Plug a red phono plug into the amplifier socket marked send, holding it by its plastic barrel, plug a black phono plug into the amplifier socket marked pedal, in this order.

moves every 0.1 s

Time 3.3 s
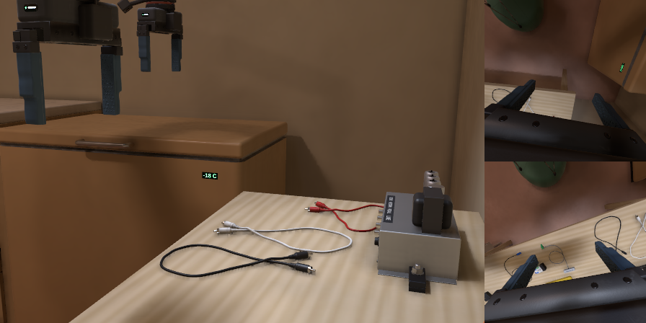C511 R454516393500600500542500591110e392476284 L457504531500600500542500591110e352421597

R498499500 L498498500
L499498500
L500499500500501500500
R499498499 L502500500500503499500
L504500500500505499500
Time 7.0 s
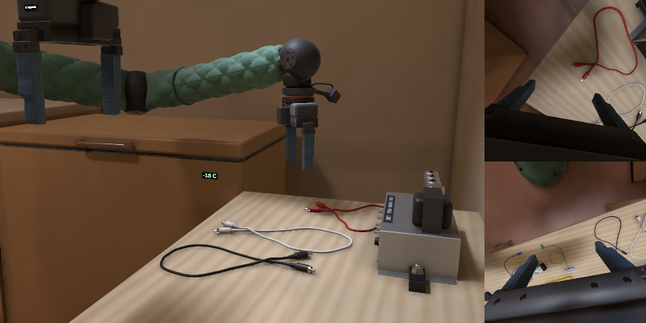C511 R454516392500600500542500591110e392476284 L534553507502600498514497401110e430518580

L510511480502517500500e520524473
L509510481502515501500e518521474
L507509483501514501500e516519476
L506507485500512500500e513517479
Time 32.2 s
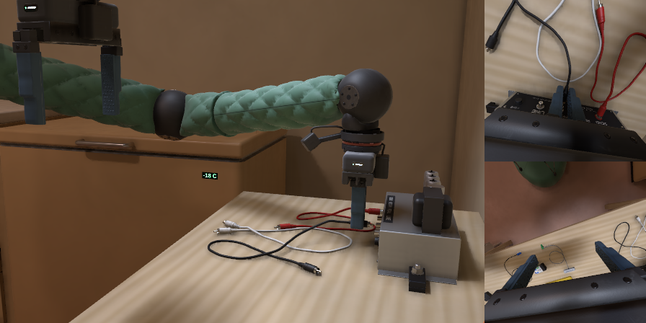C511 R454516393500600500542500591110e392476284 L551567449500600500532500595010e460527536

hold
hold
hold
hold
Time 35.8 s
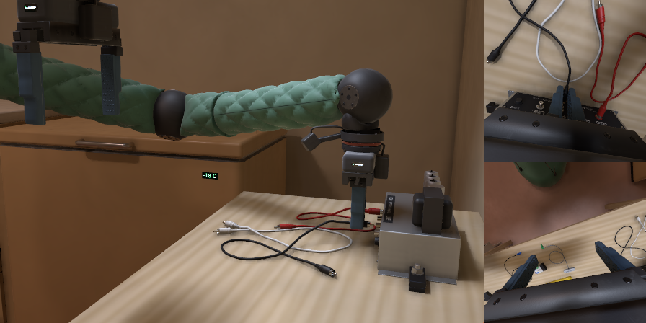C511 R454516393500600500542500591110e392476284 L551567449500600500532500595010e460527536

hold
hold
hold
hold
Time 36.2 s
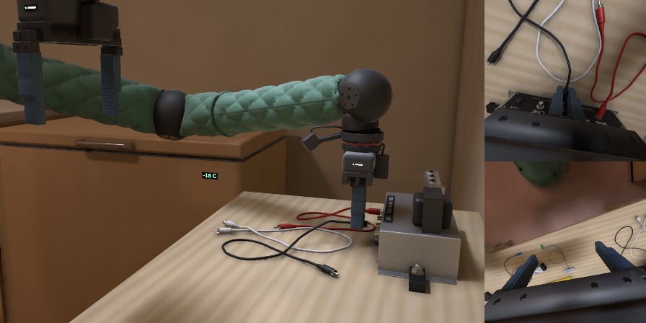C511 R454516393500600500542500591110e392476284 L551567449500600500532500595010e460527536

hold
hold
hold
hold
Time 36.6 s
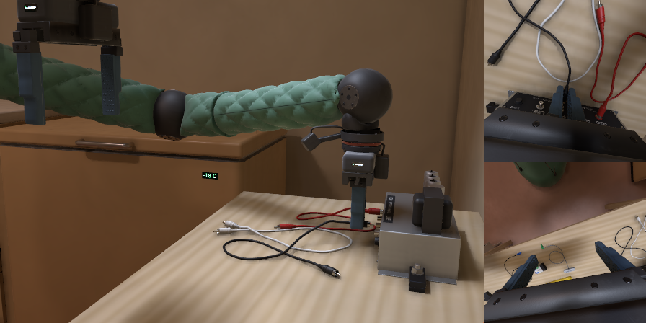C511 R454516393500600500542500591110e392476284 L551567449500600500532500595010e460527536

hold
hold
hold
hold
hold
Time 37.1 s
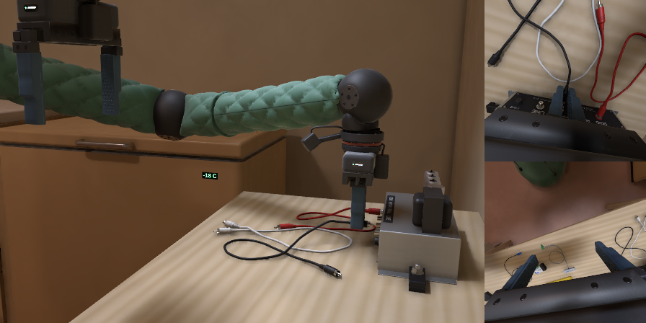C511 R454516393500600500542500591110e392476284 L551567449500600500532500595010e460527536

hold
hold
hold
hold
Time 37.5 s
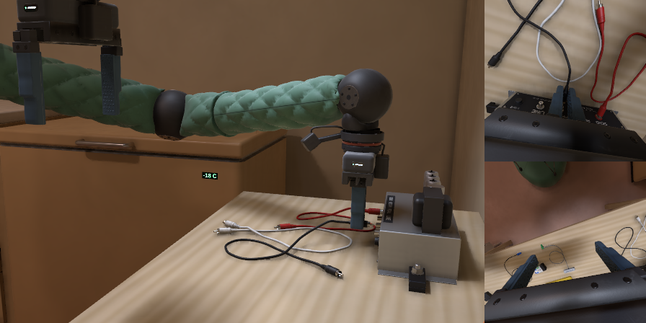C511 R454516393500600500542500591110e392476284 L551567449500600500532500595010e460527536

hold
hold
hold
hold
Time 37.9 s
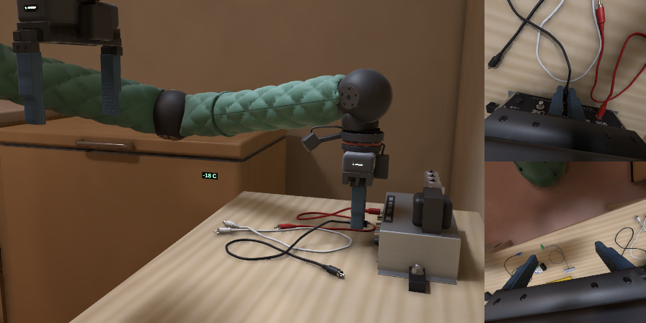C511 R454516393500600500542500591110e392476284 L551567449500600500532500595010e460527536

hold
hold
hold
hold
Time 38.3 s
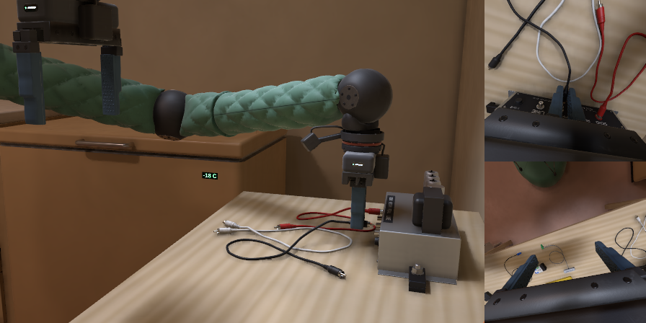C511 R454516393500600500542500591110e392476284 L551567449500600500532500595010e460527536

hold
hold
hold
hold
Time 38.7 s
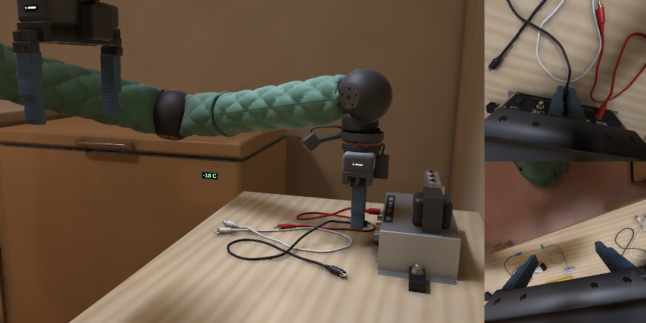C511 R454516393500600500542500591110e392476284 L551567449500600500532500595010e460527536

hold
hold
hold
hold
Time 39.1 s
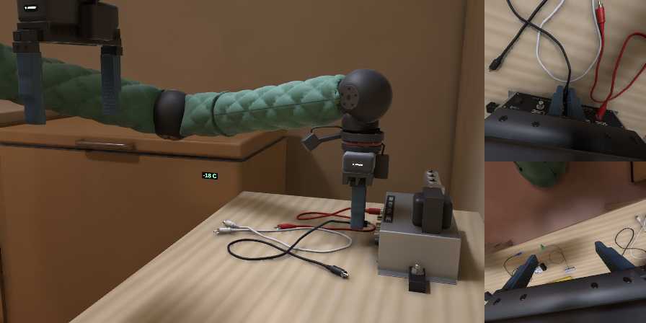C511 R454516393500600500542500591110e392476284 L551567449500600500532500595010e460527536

hold
hold
L500497499
L501497499
L502497498
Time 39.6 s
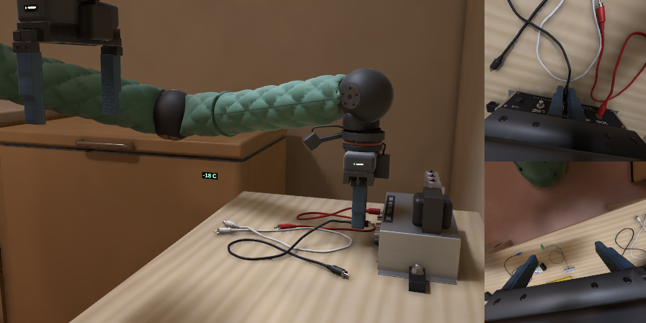C511 R454516393500600500542500591110e392476284 L552567449500600500532500595010e460527536

L502498498
L503498498
L504498498
L505498498
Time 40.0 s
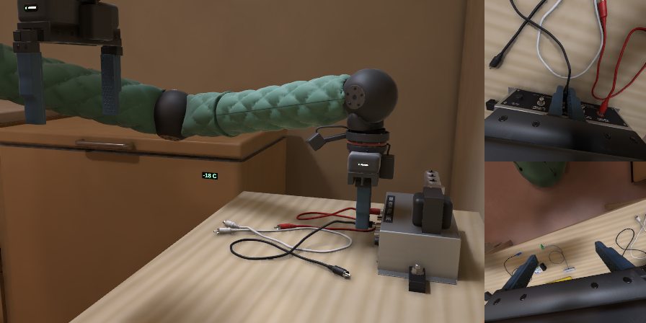C511 R454516393500600500542500591110e392476284 L554567448500600500532500595010e461527534

L505497498
L506498497
L507498497
L507498497
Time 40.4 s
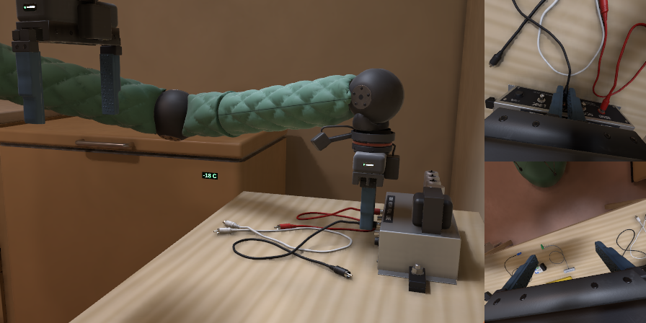C511 R454516393500600500542500591110e392476284 L555567448499600500532500595010e462527532

hold
hold
L501498499
L499498500
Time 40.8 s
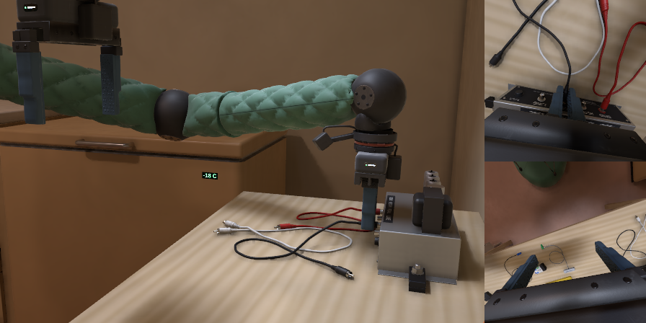C511 R454516393500600500542500591110e392476284 L556567448499600501532500595010e462527531

L498498500
L497498500
hold
hold
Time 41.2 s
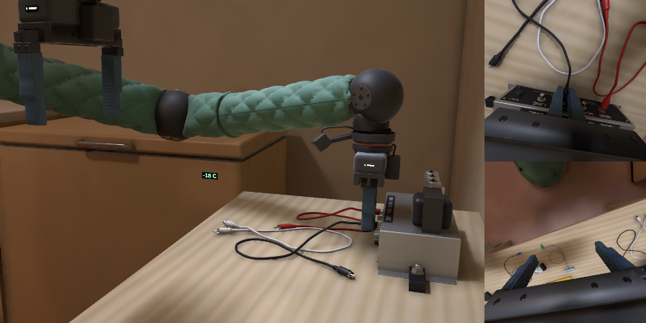C511 R455516392500600500542500591110e392476284 L556567448500600500532500595010e462527532

R498498499
hold
hold
hold
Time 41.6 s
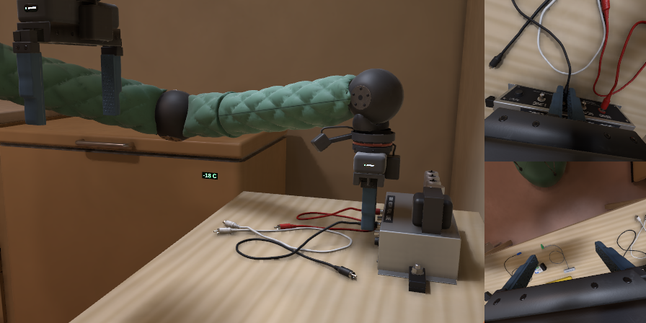C511 R454516392500600500542500591110e392476284 L556567448500600500532500595010e461527533

hold
hold
hold
hold
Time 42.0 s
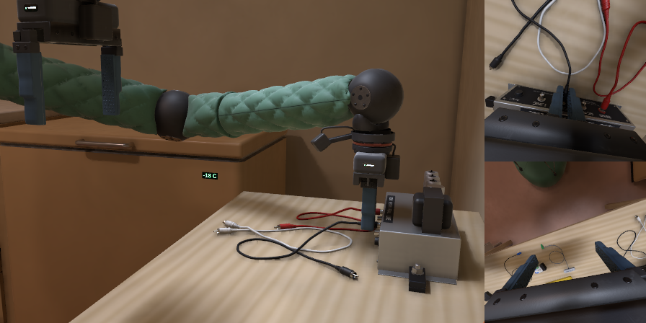C511 R454516392500600500542500591110e392476284 L556567448501600500532500595010e461527533

R498498500
L497497500500500501514
hold
L497497500500500500500
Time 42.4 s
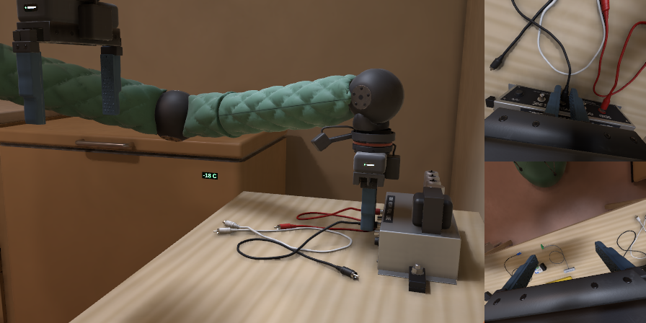C511 R454516393500600500542500591110e392476284 L555567448500600500532500595024e461527532

hold
L498497500
L496490501
L493480502
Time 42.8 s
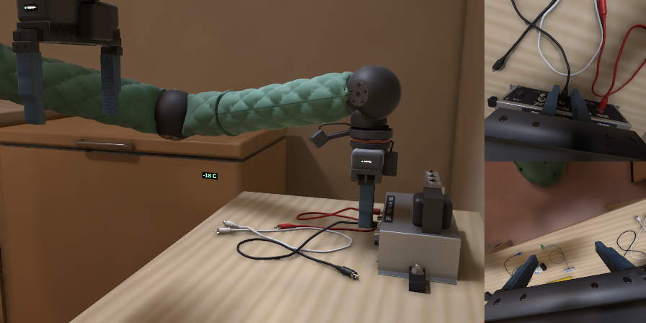C511 R454516392500600500542500591110e392476284 L554565448500600500532500595024e461527533

L486468504e502489503
L479461507
L472457509
L469461510500500501540
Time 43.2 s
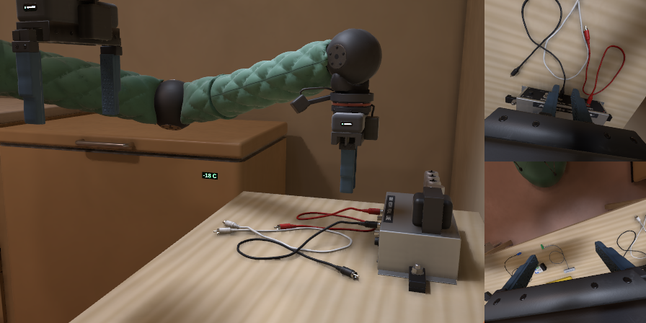C511 R454516392500600500542500591110e392476284 L545549451501600500532500595024e460522540

R499499500 L473468508500500501540
L480477506500500501540
L488486503500500501540
L495494501500500500535
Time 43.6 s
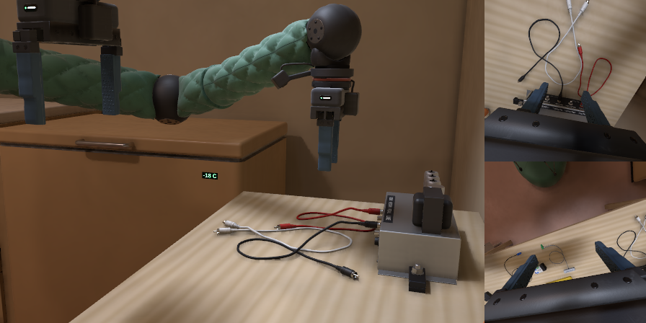C511 R454516393500600500542500591110e392476284 L539542454500600500532500595064e457519545

hold
hold
hold
hold
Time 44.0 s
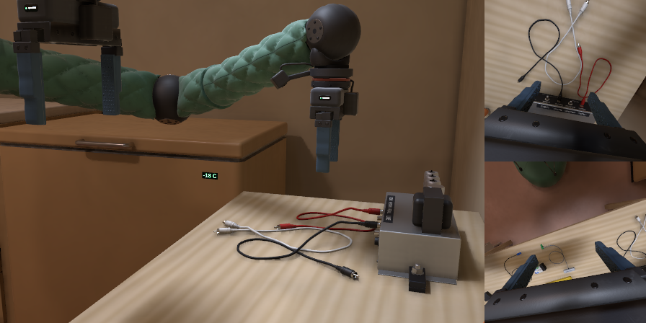C511 R454516393500600500542500591110e392476284 L539542454500600500532500595090e457519545

hold
hold
hold
hold
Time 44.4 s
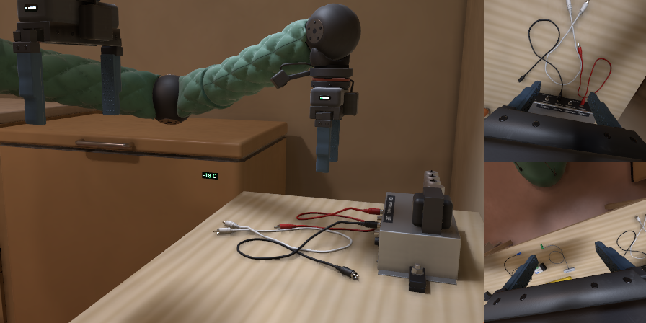C511 R454516393500600500542500591110e392476284 L539542454500600500532500595090e457519545

hold
hold
hold
hold
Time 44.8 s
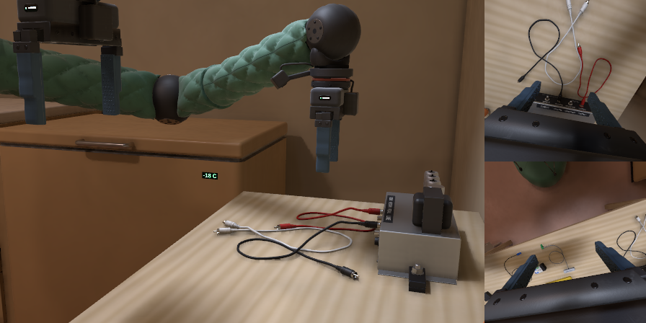C511 R454516393500600500542500591110e392476284 L539542454500600500532500595090e457519545

done
